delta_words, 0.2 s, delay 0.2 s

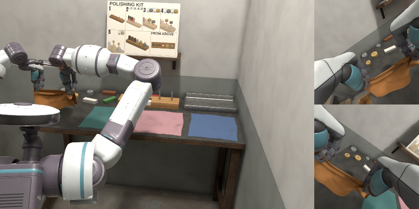R -453 617 1467, 0 100 0, 12 0 99, 0, tips 20 45 154, 26 64 155, 6 64 154. L -629 617 1492, 0 100 0, -12 0 -99, 0, tips 21 -50 152, 29 -68 155, 6 -72 153. Base. Camera 1582, 1 43 91, 100 -3 0

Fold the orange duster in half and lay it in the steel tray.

R right 0t504527491i502482493m501493497 L right 0 open 1t502482493i500515494m500501500
